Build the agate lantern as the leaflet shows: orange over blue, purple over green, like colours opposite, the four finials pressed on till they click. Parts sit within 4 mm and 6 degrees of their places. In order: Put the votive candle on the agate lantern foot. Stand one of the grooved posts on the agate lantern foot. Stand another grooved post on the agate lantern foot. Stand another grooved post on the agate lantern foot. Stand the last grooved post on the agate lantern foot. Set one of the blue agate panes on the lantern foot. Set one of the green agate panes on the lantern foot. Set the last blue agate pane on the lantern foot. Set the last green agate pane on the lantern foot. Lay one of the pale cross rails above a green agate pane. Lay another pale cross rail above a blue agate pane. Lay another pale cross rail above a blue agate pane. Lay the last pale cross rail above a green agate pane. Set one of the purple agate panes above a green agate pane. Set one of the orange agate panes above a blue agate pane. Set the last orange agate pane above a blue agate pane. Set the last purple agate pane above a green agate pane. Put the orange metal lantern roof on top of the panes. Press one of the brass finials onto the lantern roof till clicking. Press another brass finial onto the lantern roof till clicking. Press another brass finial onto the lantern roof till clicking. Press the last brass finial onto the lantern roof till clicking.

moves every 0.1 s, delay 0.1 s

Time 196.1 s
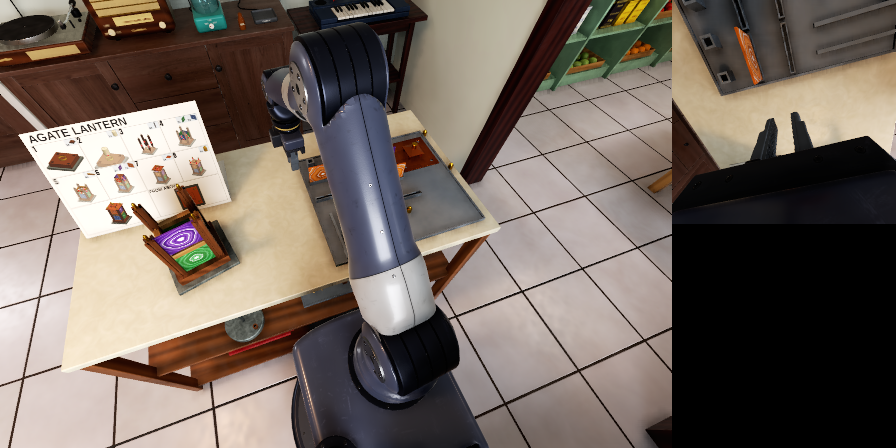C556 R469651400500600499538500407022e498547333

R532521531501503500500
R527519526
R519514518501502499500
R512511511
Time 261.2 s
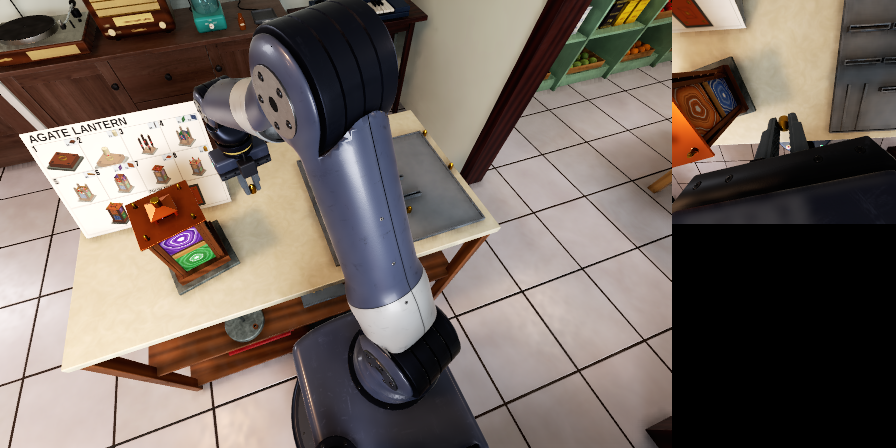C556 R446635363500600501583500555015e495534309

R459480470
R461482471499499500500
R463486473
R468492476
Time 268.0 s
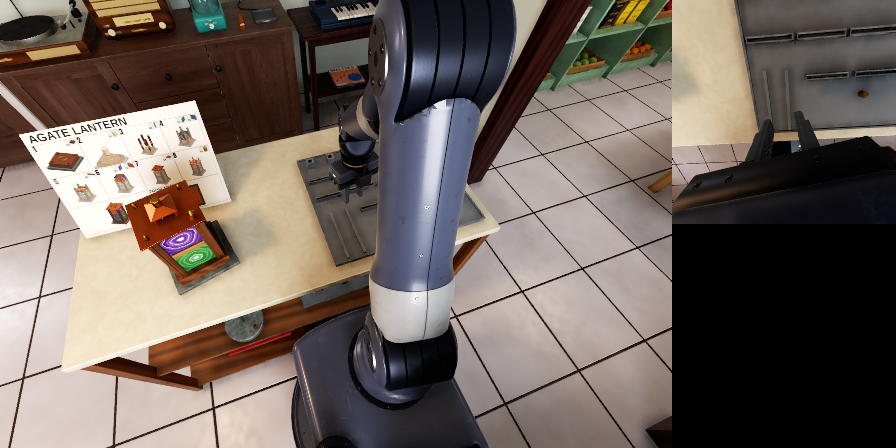C556 R510653372499600500584501554032e518532316

R550523515
R550522515500501499500
R549523515
R548523515
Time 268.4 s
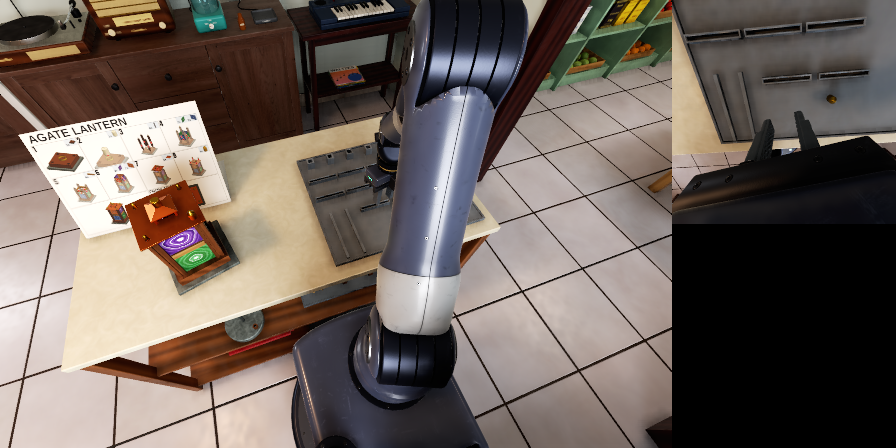C556 R531663379500600500585500553032e528538326

R542521513
R535519511
R522514507
R512509504
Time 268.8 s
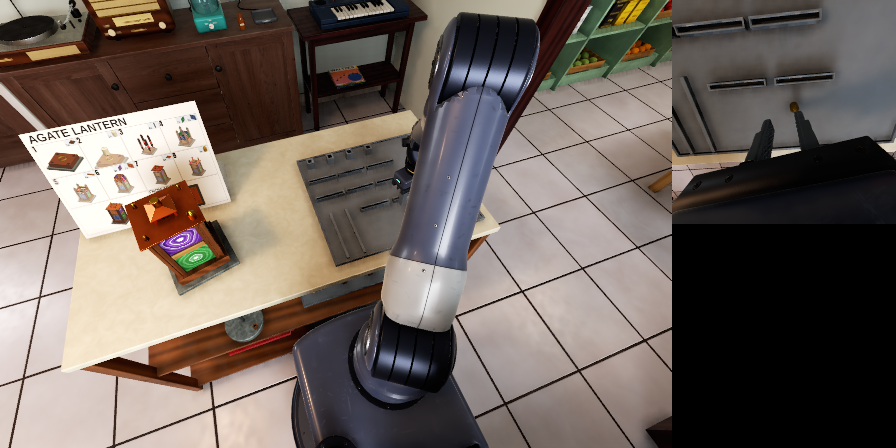C556 R550672385500600500585501552032e538546335

R505504501
R502501500
R500500499500501500500
hold
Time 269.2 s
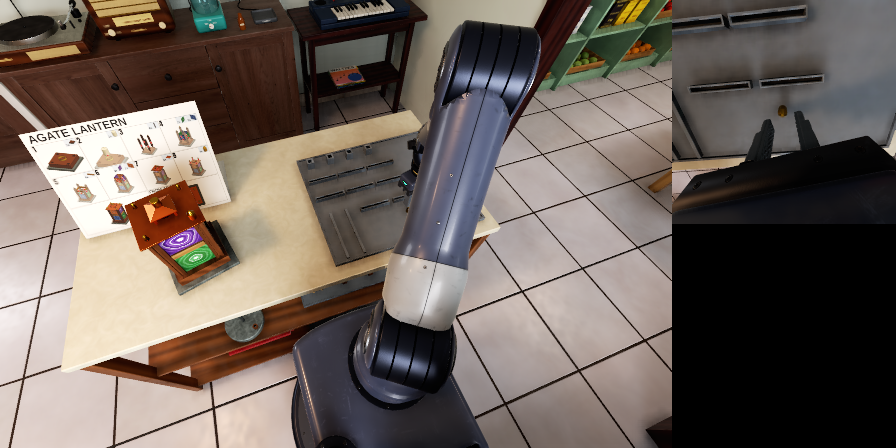C556 R553675386500600500585500553032e540548337

hold
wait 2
R499499500
hold
hold
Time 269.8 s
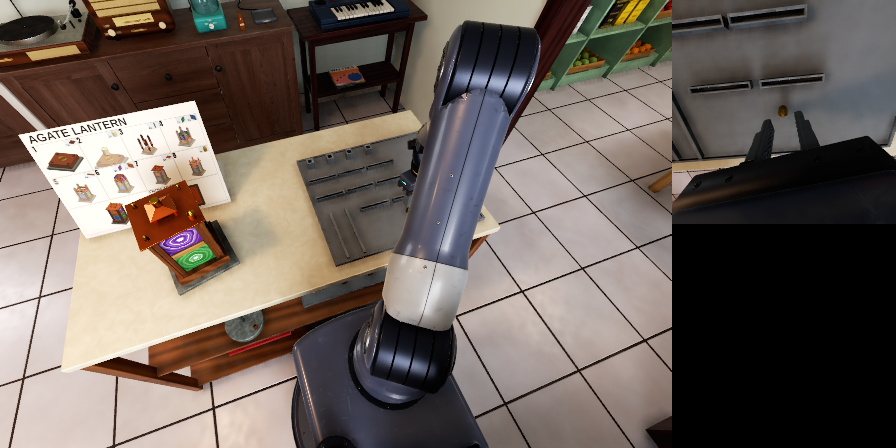C556 R553675386500600500586500552032e540548337

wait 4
R499506499
R498513499
R498518499
R500519499
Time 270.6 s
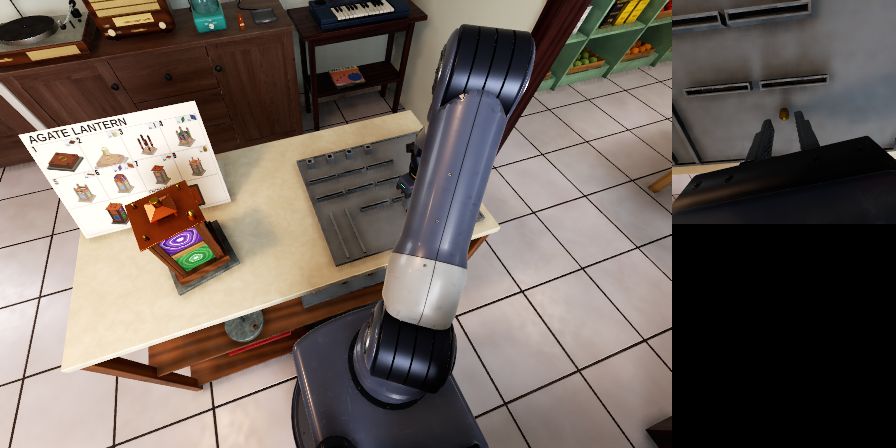C556 R552679386500600500586500552032e540550339

R500516499
R500510500
R500506499
R500503499
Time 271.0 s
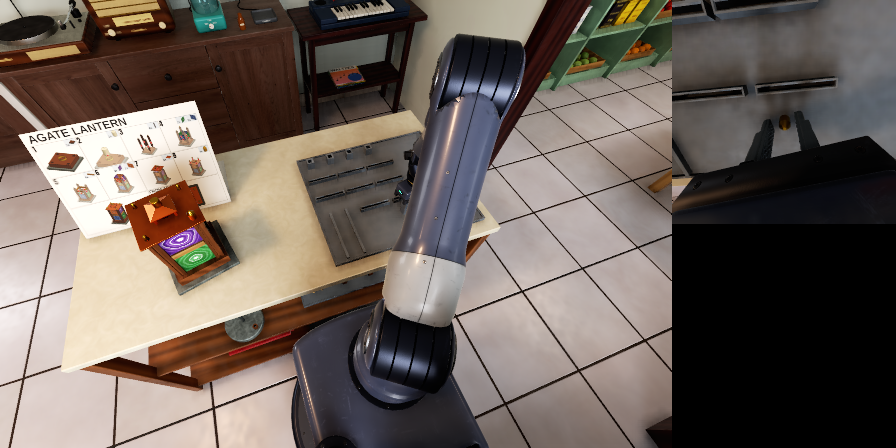C556 R552685386500600500586500552032e541554342

hold
hold
R500500499500500500468
hold
hold
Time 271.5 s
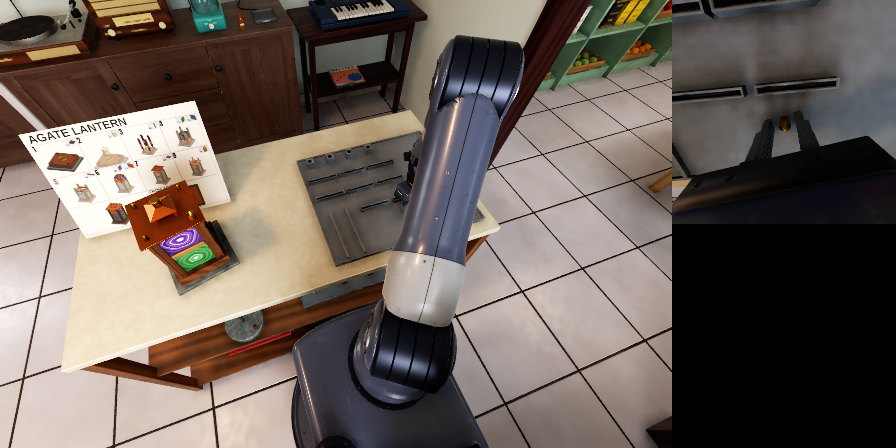C556 R552686386500600500586500552027e541555343

R500499500
hold
hold
R500497499
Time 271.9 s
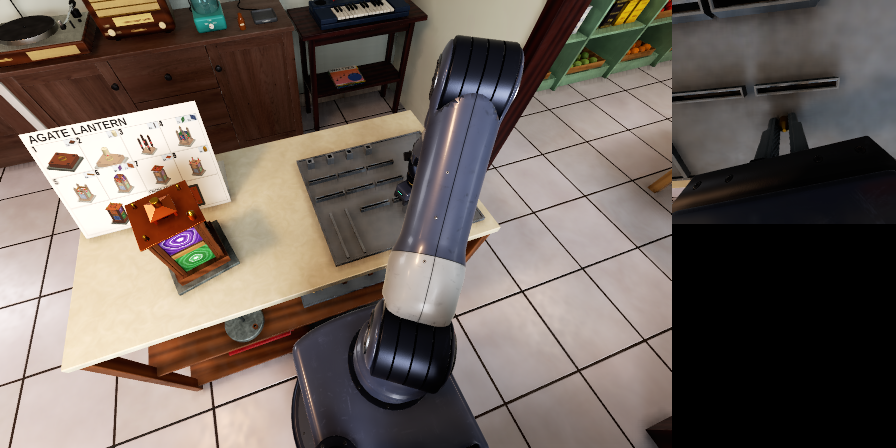C556 R552686386500600500586500552014e541555343

R500493499
R500490499
R500491499
R500494499
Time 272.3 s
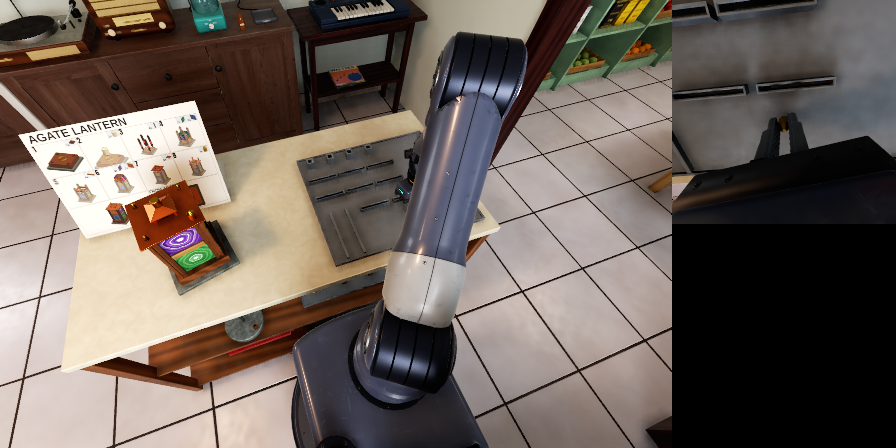C556 R552683386500600500586500552014e541553342

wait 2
R500499500
hold
R497496499
R490491498
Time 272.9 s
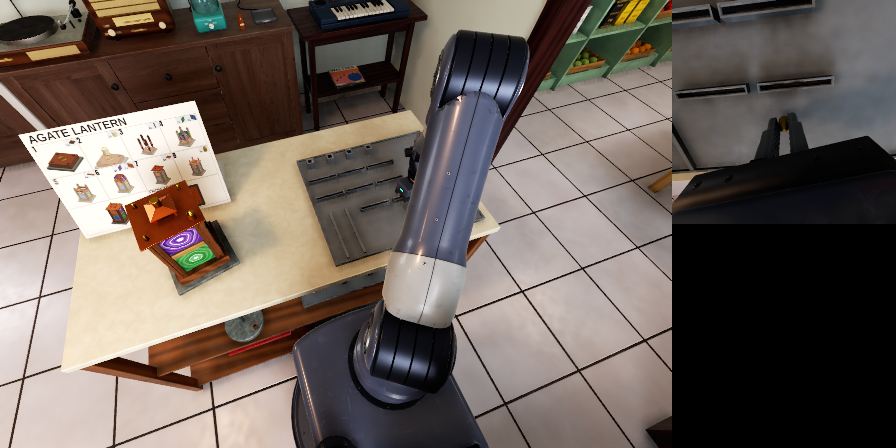C556 R552682386500600500586500552014e541552341

R477484496
R463479494500499500500
R453476493
R449475493
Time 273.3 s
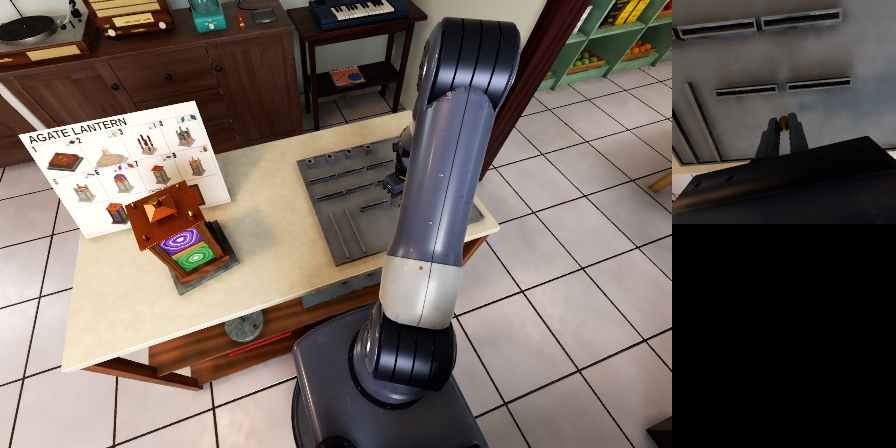C556 R540675384500600500585500552014e534547337

R448476492500499501500
R447478492
R447478492
R447478492
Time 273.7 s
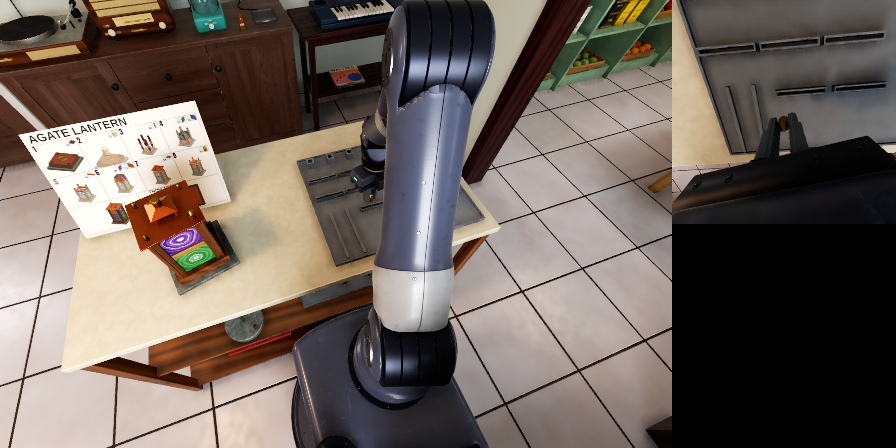C556 R518665381500600500585500553014e522540330

R448478492500499501500
R447478493
R447478492
R448479492
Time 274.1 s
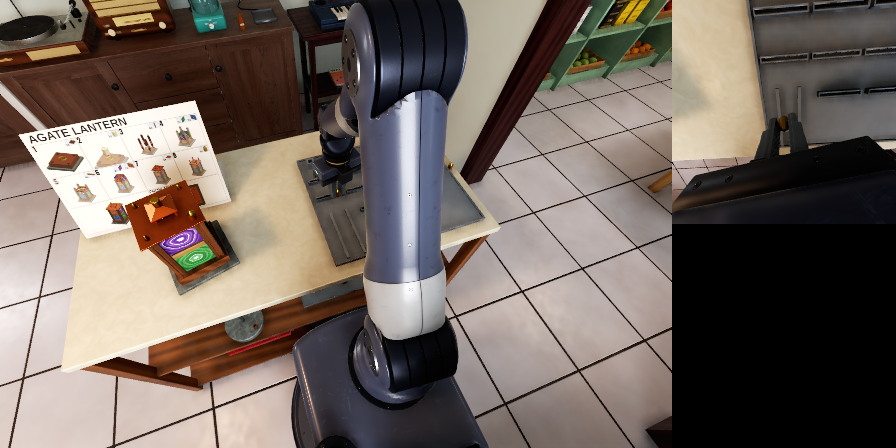C556 R495655378500600500584500554014e512536322

R448479493500499500500
R448479493
R447479493
R448478492
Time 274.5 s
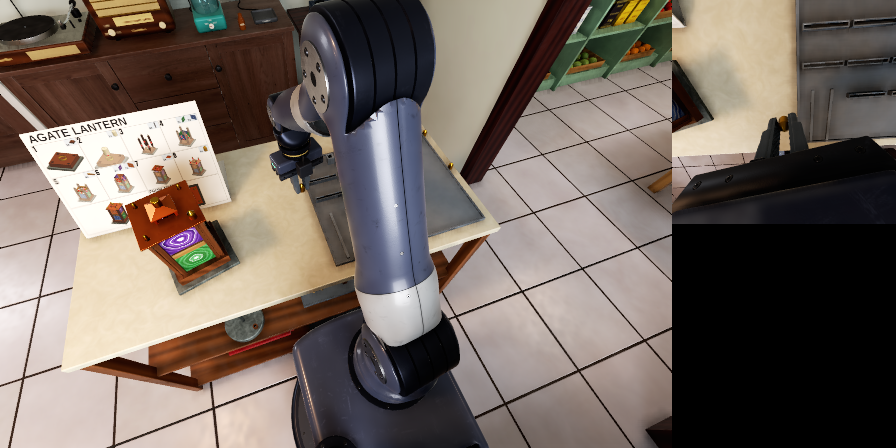C556 R472646374501600500584499555014e504534316

R449479492499499501500
R448479492
R447480493500499501500
R448480493
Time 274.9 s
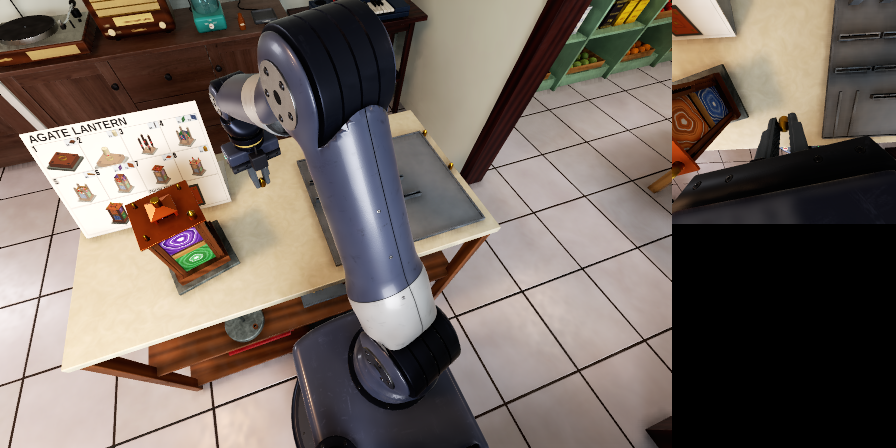C556 R449637371501600500583500555014e495536314

R447481492
R448482492
R447483492500499501500
R448484492
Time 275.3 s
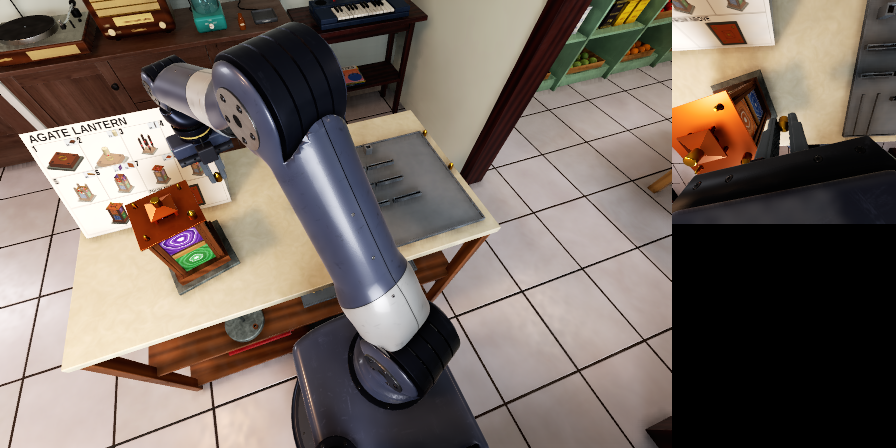C556 R426629368501600500583499556014e485540313

R453489493
R460495494
R474501496
R488506498500499500500
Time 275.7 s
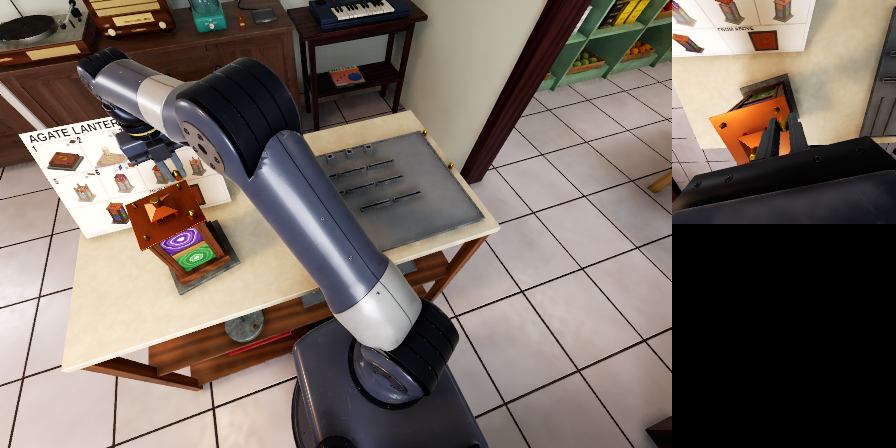C556 R407626365500600500583500556014e474548314

R497507499
hold
hold
hold
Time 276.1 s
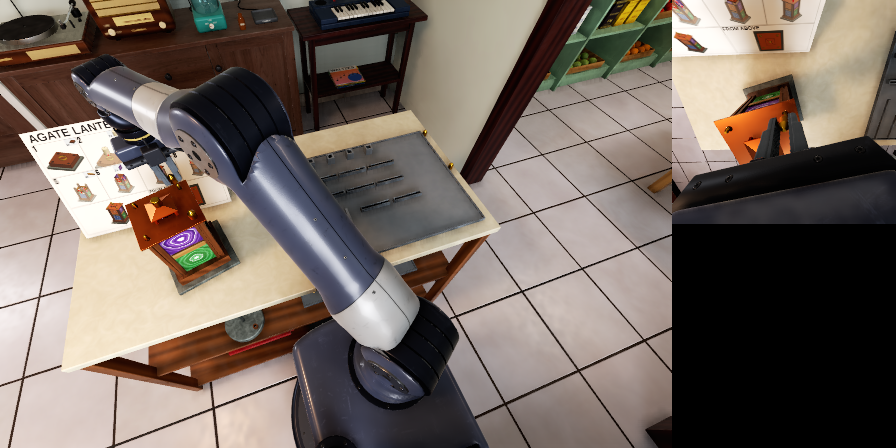C556 R404628364500600500582500557014e471551315

hold
hold
R503499500
hold
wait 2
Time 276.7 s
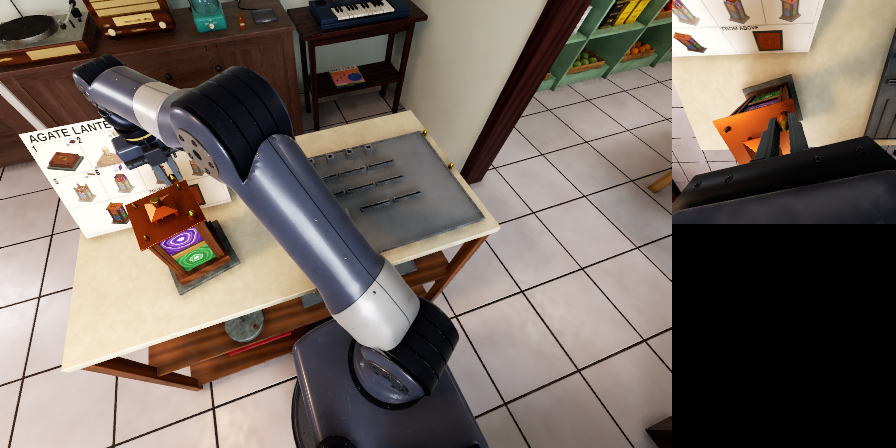C556 R405628365500600500582500557014e471551315

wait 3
R501503500
R501507500500501500500
R501508500
R501506500
R501507500500500501500
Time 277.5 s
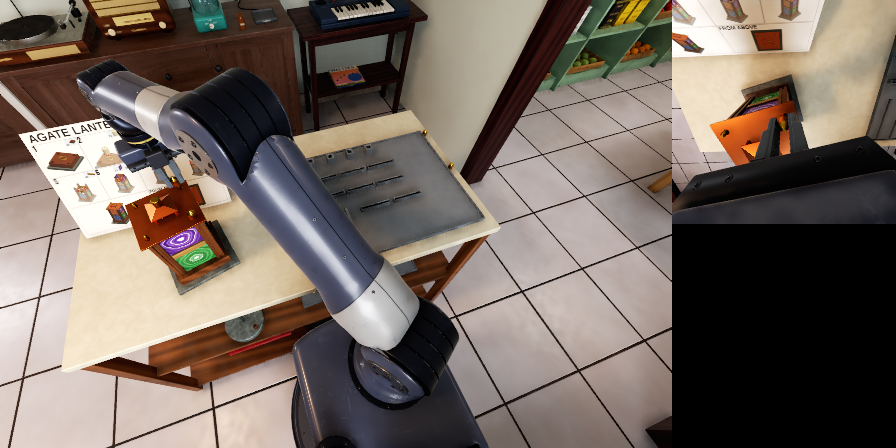C556 R405631365501600500583499556014e471551315

R501508500
R502508499
R501506499
R501505499
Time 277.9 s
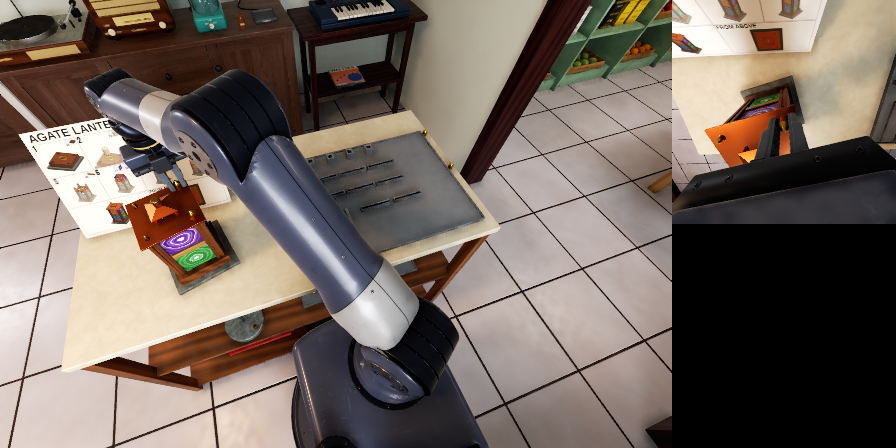C556 R405634365500600500583500556015e470552316

hold
hold
R501501499
R502498499
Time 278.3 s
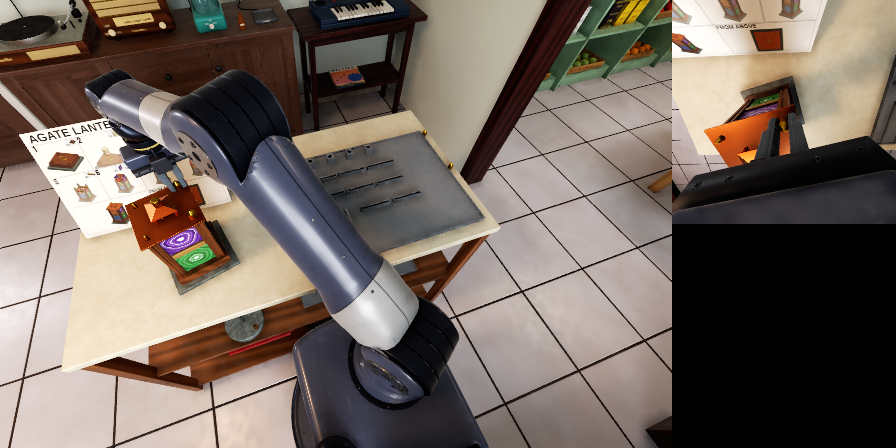C556 R405634365500600500583500556014e470552316

R502497499
hold
hold
hold
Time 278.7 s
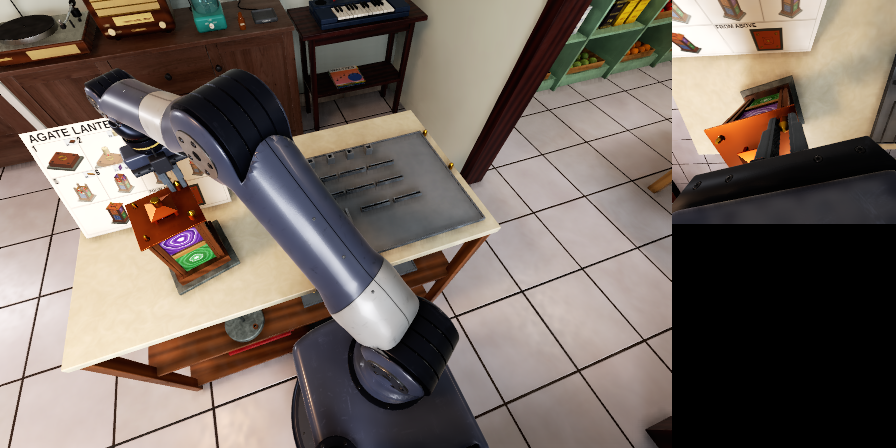C556 R405634365500600500583500556014e470552316

R501497500
hold
hold
hold
R501501499
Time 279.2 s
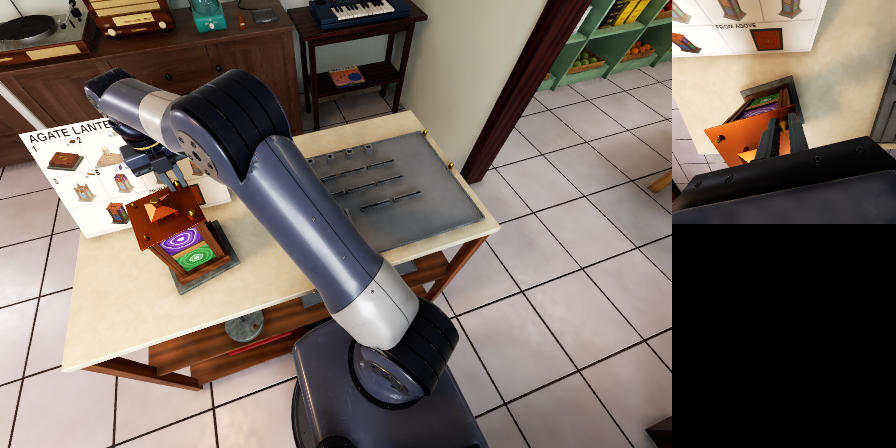C556 R405634365500600500583500556014e470552316

R501504499
hold
hold
R501502499
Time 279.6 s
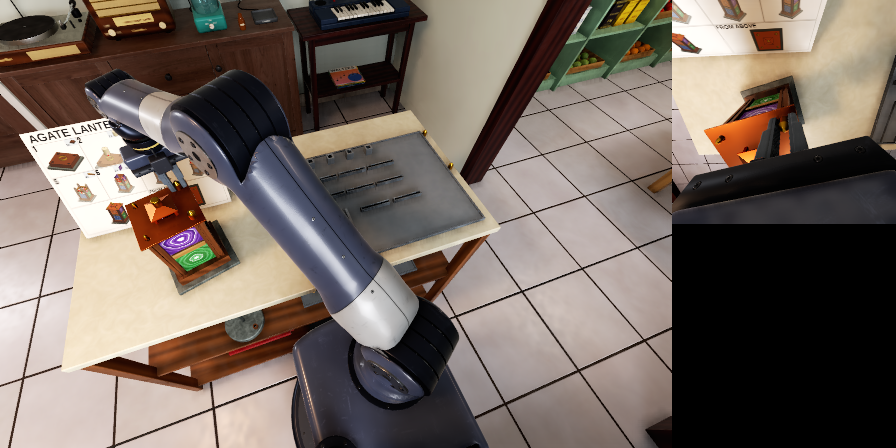C556 R405634365500600500583500556014e470552316

R502500499500500500515
hold
hold
R501499500
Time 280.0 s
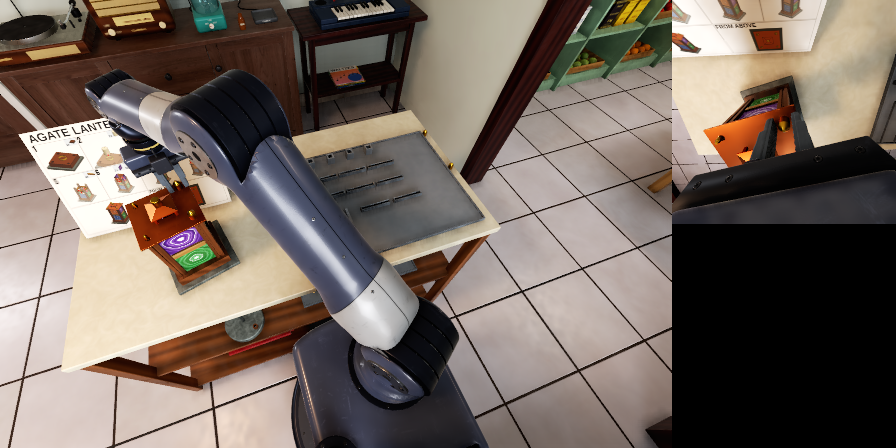C556 R405634365500600500583500556027e470552316

R501497500
R501486499
R503475500
R512472503500498500500
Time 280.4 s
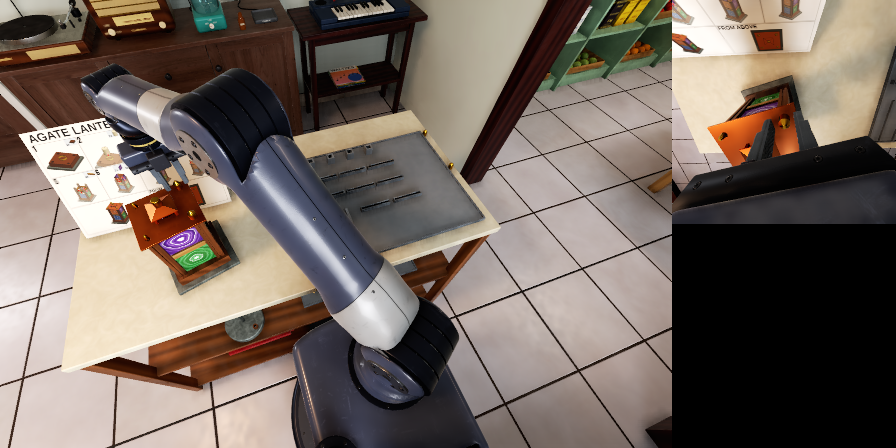C556 R405631365500600500583500556029e471552316

R524477507499496499500
R539485512499493499500
R549495516499491499505
R554502518499490499500
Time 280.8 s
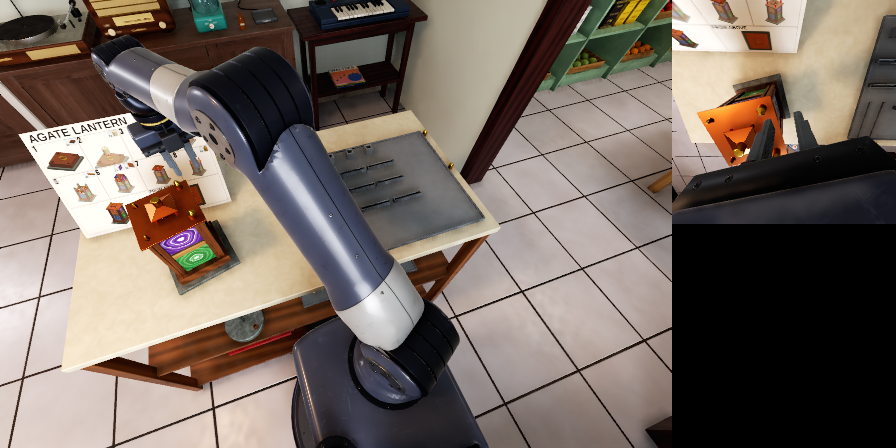C556 R417623369501600499578500563029e477546315

R553506517499490499500
R554508518499490498497
R554509518499490498500
R553511517499491498500
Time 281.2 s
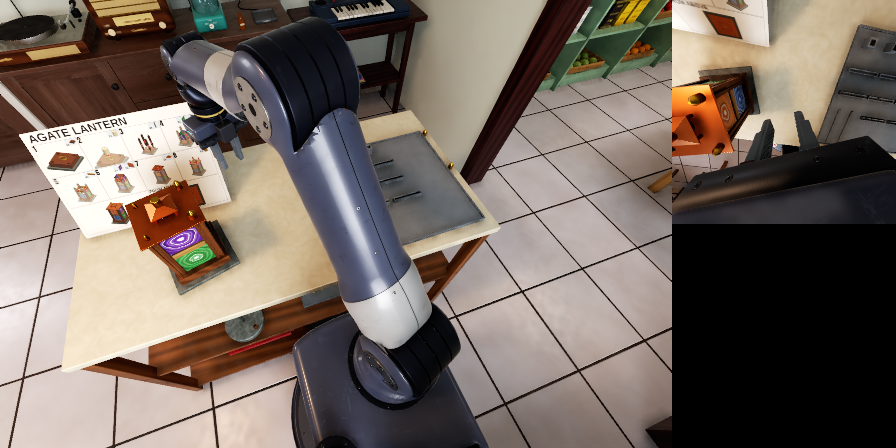C556 R439626377503600497568500574031e488540317

R553512518499491499500
R553513518499490498500
R552513517500490498500
R552513517500490498500
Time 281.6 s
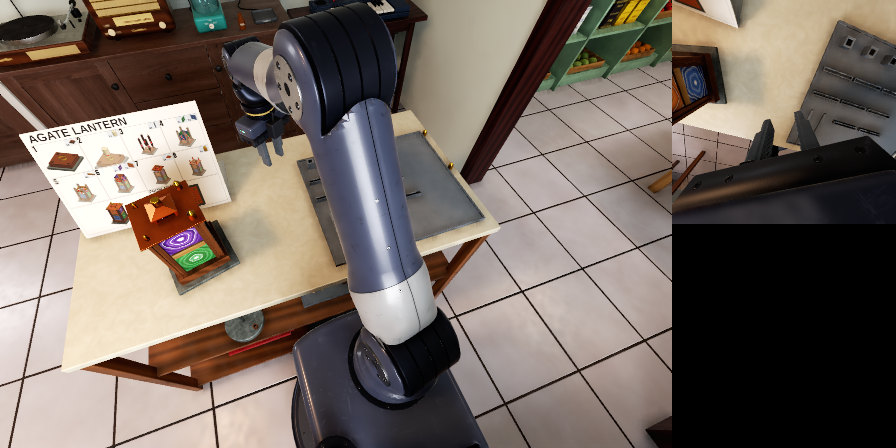C556 R462632385505600496556500583031e497539320

R552514517499491498500
R552515517499491498500
R553515518500490498500
R551515517500490498500
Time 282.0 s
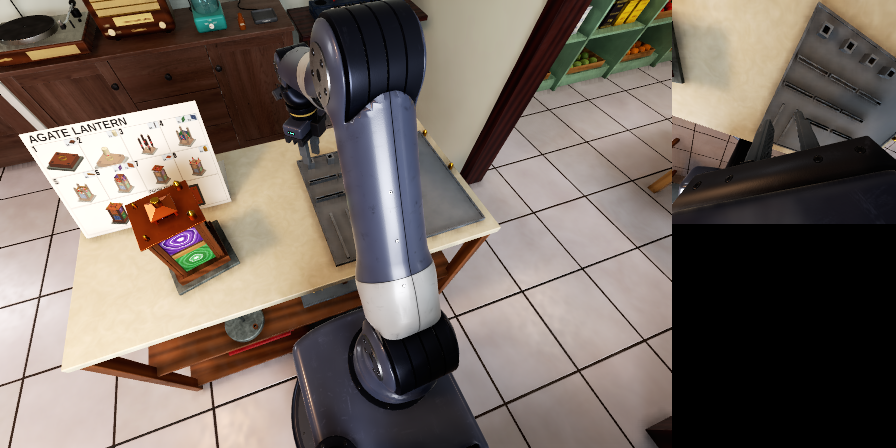C556 R484638393508600496544500590031e505539325

R551516517500491498500
R551515518500491498500
R552515517500491498500
R552515517500491498500
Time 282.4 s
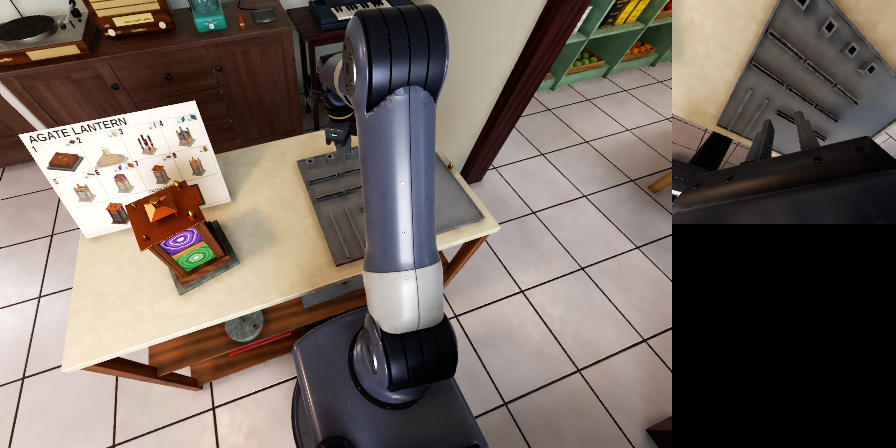C556 R506645401510599496530500595031e512542331

R552515517500490498500
R551515518500490498500
R551515518500491498500
R550515517500491498500
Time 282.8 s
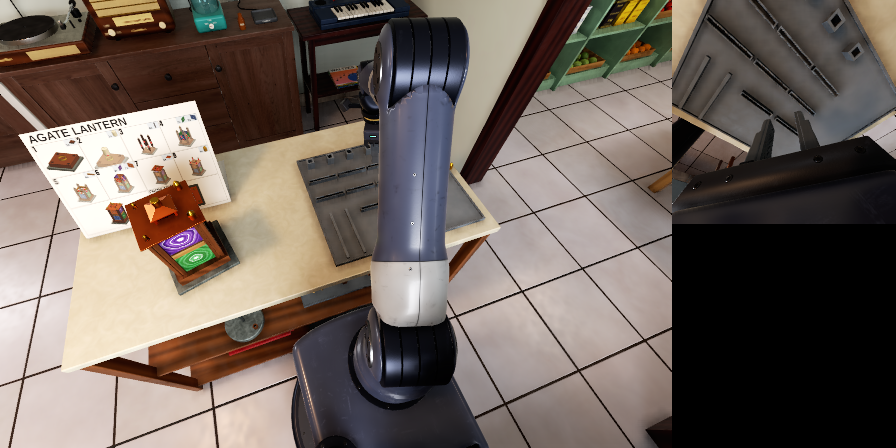C556 R528652409513599497516500599031e521547338

R551515517501491498500
R551515517501491498500
R551516517500490498500
R551516517500490498500
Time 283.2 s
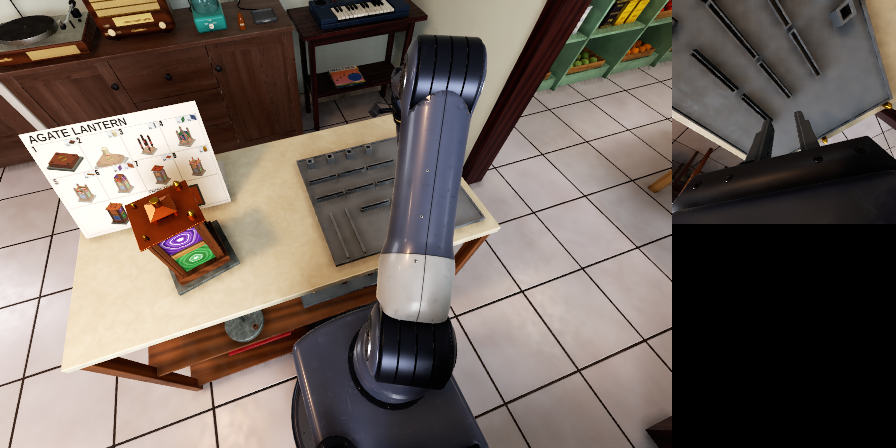C556 R550659417515599499502500600031e531555345

R551516517501491498500
R550516517501491498500
R550516518501490498500
R550516518501490498500
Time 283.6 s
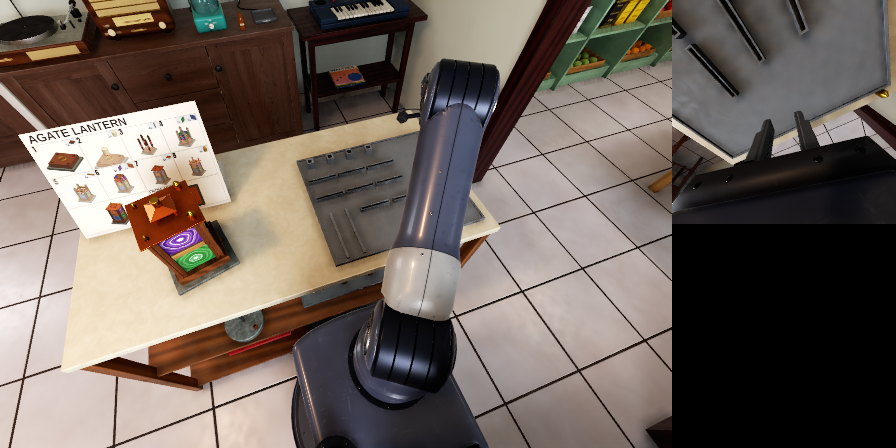C556 R572666425517598502488500599031e542566351

R549517517501491498500
R542516514501493498500
R534514512501494498500
R522509508501495499500
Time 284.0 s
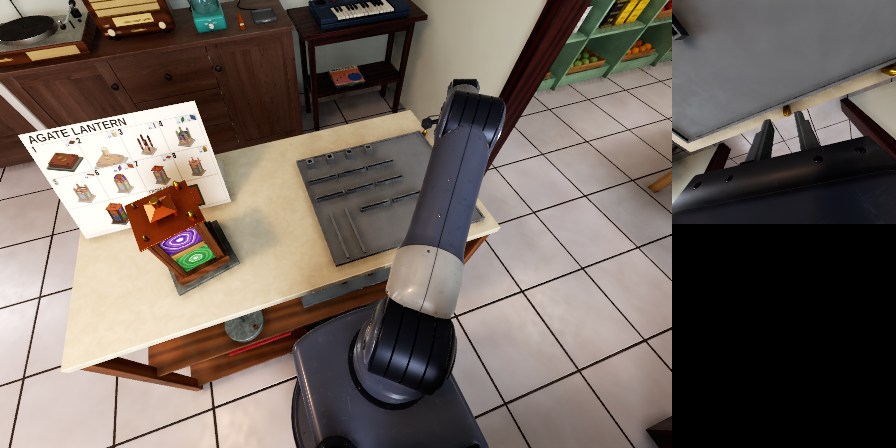C556 R591674432519598505476500597031e552581356

R513507504
R506502501501499499500
hold
R499498500
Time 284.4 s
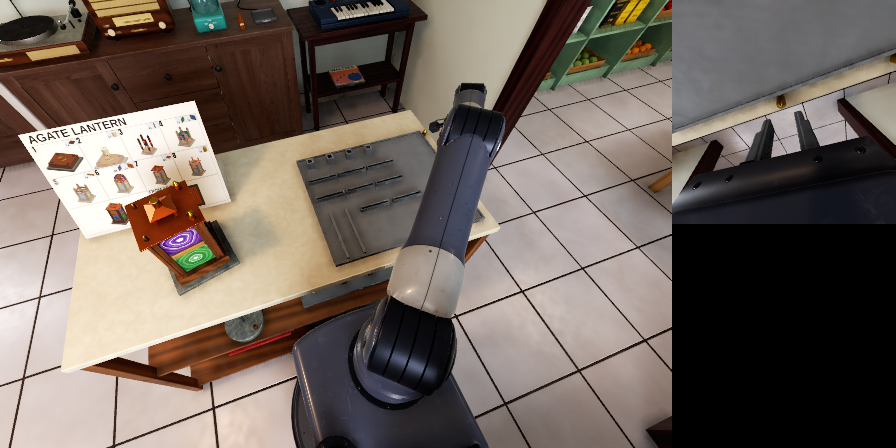C556 R596677434520598506472500596031e556589357

hold
hold
R500499499
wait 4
R499499499
R498499499
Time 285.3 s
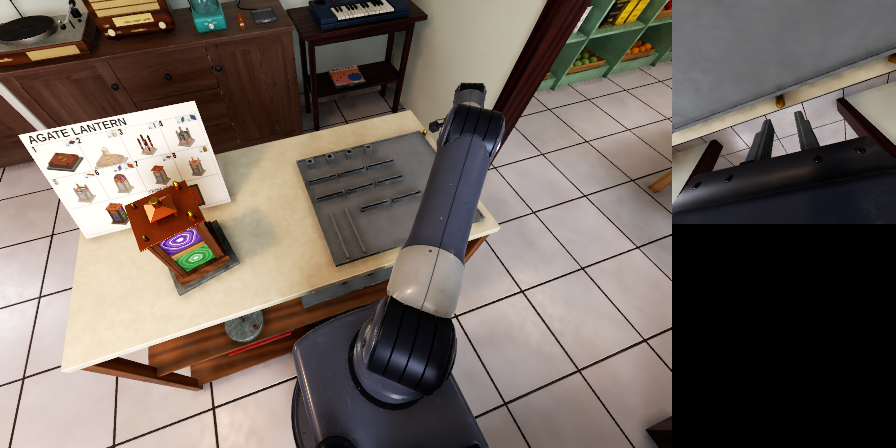C556 R596677434520598506472500596031e556588357

hold
hold
hold
R498505498
R497512497
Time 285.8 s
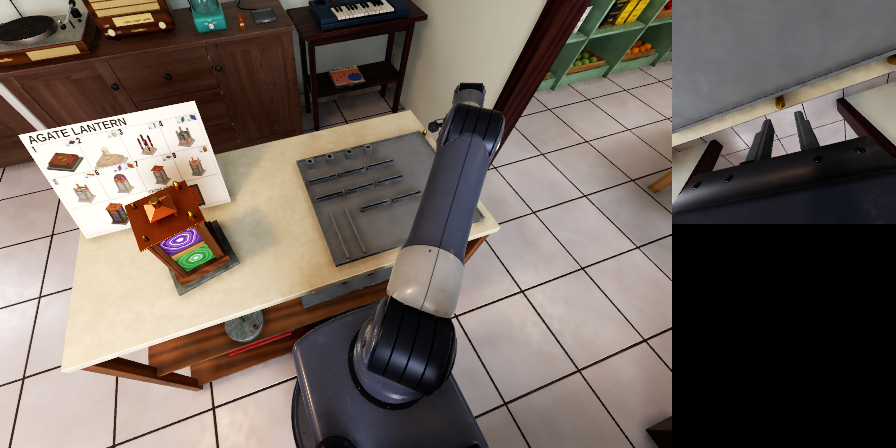C556 R596677434520598506472500596031e555588357

R497518498499500500500
R499518499
R499516499
R500510499
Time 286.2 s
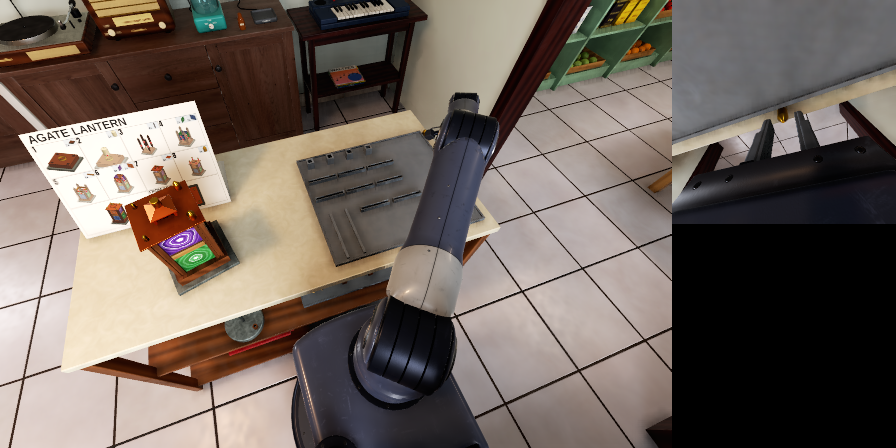C556 R595685433520598505472501596031e555592358

R500506499
R500503499
hold
hold
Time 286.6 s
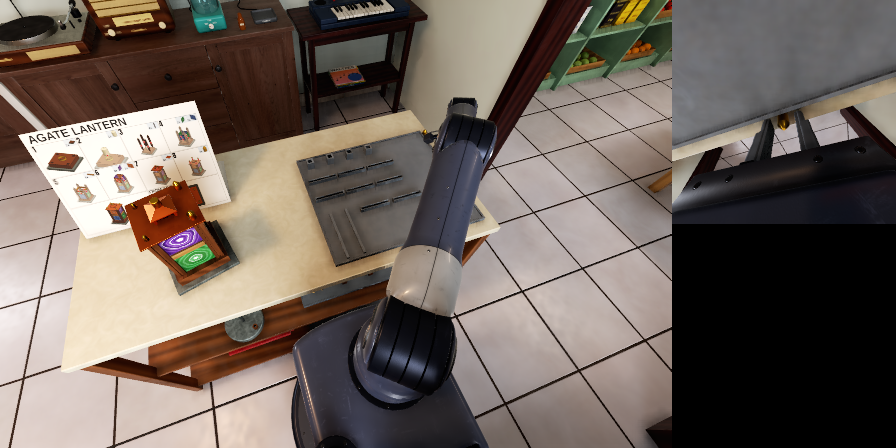C556 R595687433520598505472501596031e556594358

R500499499501500500468
hold
R500498499500500500500
hold
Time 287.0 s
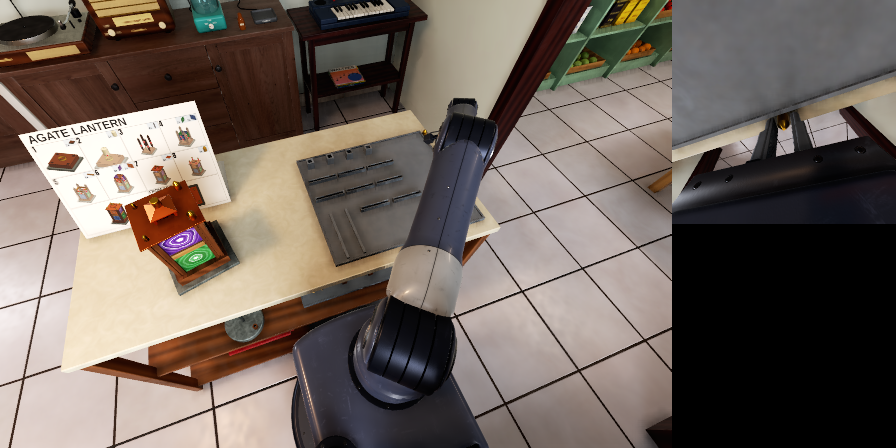C556 R595687434520598506472500596017e556594358

hold
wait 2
R500495499
R499491499
R499489499
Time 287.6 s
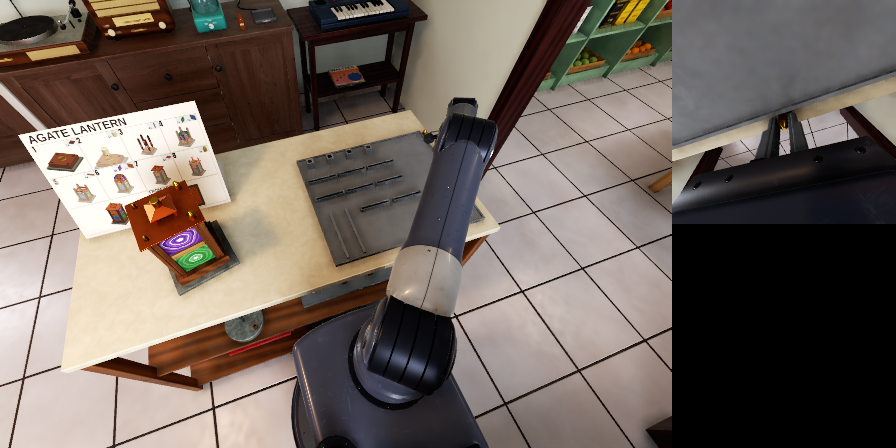C556 R595687433520598506472500596014e556594358

R499492499
R500495499
hold
hold
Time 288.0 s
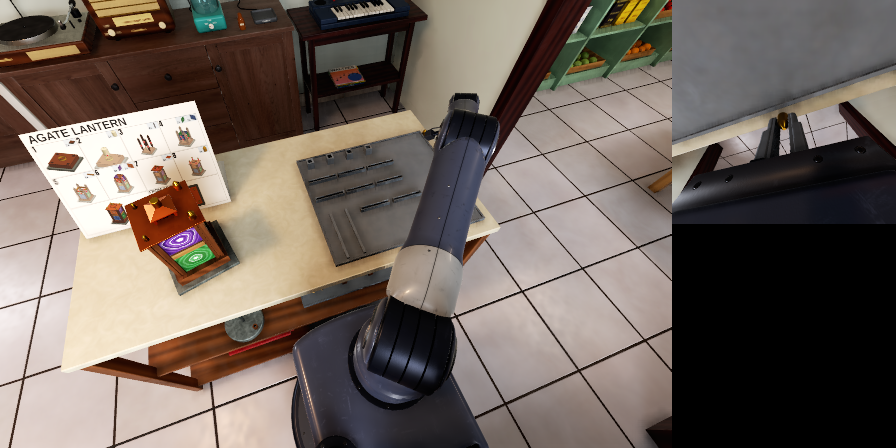C556 R595684434520598506472500596014e555592358

hold
R493494496
R485488491
R471481485500501500500
R460479479
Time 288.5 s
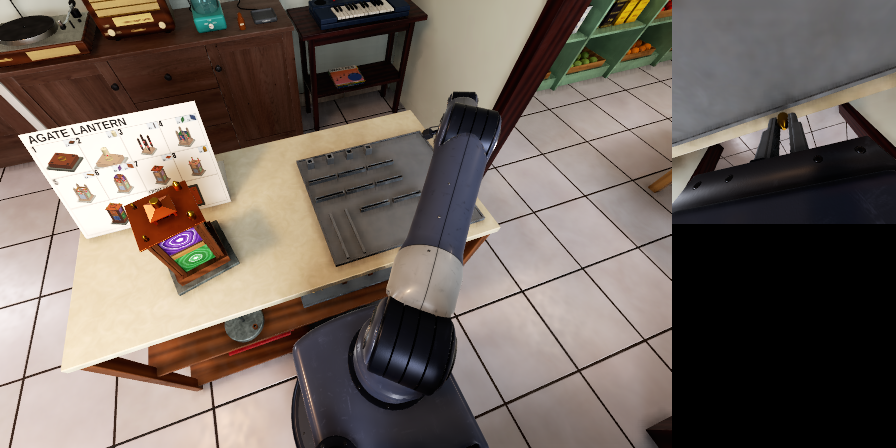C556 R592681432520598506472500596014e554587357

R454478475500502500500
R452478474
R452479474
R452480474499502501500
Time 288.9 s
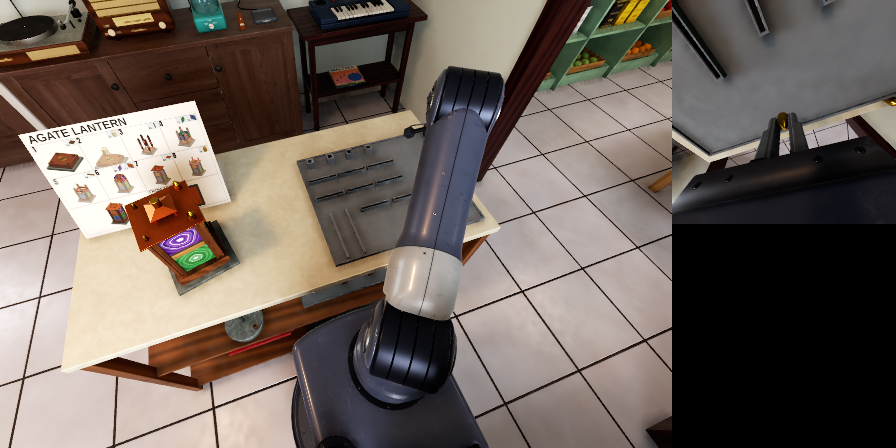C556 R574672422520598506474500597014e544567351

R452480474
R452480474500502500500
R453481475
R452481475499501501500
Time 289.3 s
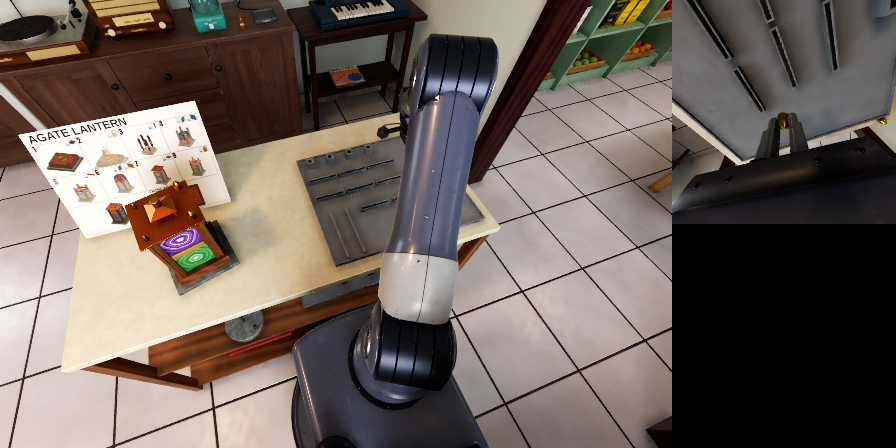C556 R553664411520598505476500597014e533553343

R451480474499502501500
R451480474
R452481475500501500500
R453482475500502500500
